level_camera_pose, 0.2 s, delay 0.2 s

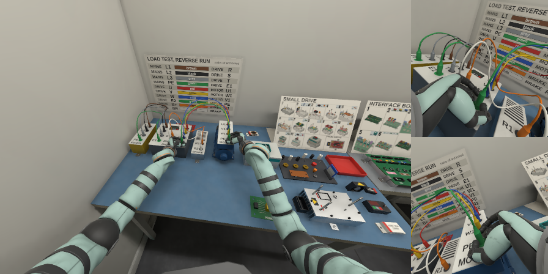R 115 453 514, -76 40 50, 55 -1 84, 10, tips 14 24 90, 14 55 92, 6 36 62. L -116 508 545, 66 41 63, 70 -2 -72, 10, tips 15 -24 90, 14 -55 92, 5 -36 62. Base. Head -7 36. Camera 603, 1 66 75, 100 -1 0
R529613378424540550555499584010t500500500i500500500m500500500 L471627386566541563570498428010t500500500i500500500m500500500 B500500500 E500500

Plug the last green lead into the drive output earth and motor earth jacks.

L471622386567536565570500428010t500500501i500501499m500500501
